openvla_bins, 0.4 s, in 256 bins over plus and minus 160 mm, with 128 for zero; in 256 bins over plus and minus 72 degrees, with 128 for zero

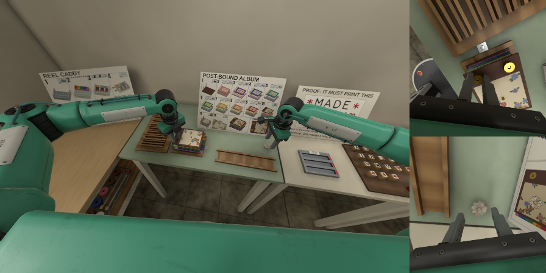R 326 27 679, 0 63 78, -9 -77 63, 52. L -140 7 657, 0 64 77, 70 -55 46, 17. Camera 1392, 0 -64 -77

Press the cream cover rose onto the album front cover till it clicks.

128 128 128 128 128 128 120 128 128 128 128 149 153 0
